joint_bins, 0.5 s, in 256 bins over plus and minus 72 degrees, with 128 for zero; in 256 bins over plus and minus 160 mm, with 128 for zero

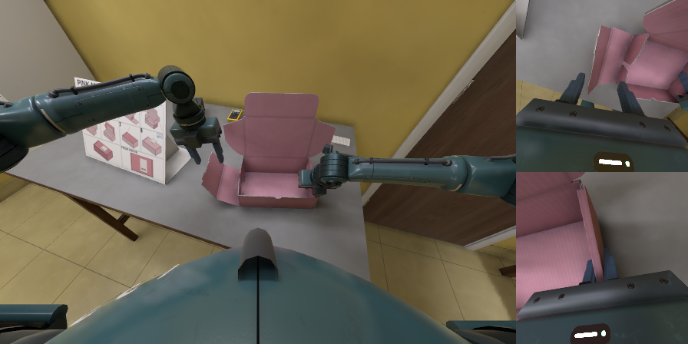R joints 78 47 -102 115 44 -69 83, 473 -179 865, 46 -2 -89, -4 -100 0, 9. L joints 89 40 -87 98 93 -87 57, 474 143 991, 0 -11 -99, -3 -99 11, 60. Torso joints 412. Base. Head 0 48. Camera 108 0 1339, 67 0 -74, 0 -100 0

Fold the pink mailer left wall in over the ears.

128 128 128 128 128 128 128 1 116 148 128 126 133 144 103 150 127 128 128 128 128 128
